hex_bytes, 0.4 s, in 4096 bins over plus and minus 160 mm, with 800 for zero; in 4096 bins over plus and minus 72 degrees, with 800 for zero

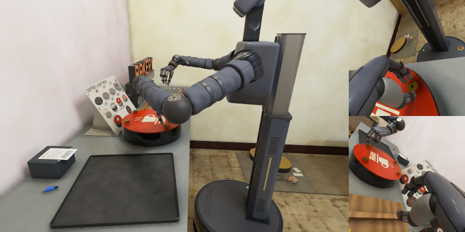R -54 299 1379, -20 91 -36, -44 -41 -80, 35, tips 15 22 125, 24 71 126, 6 72 125, -10 40 66, -21 39 60. L -41 385 897, 1 100 1, -89 2 -45, 24, tips 15 -28 124, 24 -67 126, 6 -66 125, -10 -43 56, -22 -42 50. Base. Camera 504, 0 37 93, 100 0 0

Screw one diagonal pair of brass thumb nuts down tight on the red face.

97D9AE95C87088F697A268008008008008008008008008008008008008008008007079117187FB7F853EA508028308058007DD80280D7D27FF8028248627FF811834800800800
